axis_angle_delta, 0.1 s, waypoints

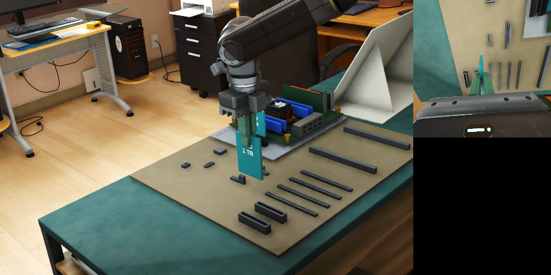R 512 223 154, 0 1 -100, -1 -100 -1, 6. Base. Camera -230 970 670, 69 -58 -43, -68 -73 -10

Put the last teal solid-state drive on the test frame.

position: 5.5 -5.6 0.4; rotation: -0.89 -0.43 -0.14 0.6; gripper: 0.0
base: 0.0 0.0 0.1
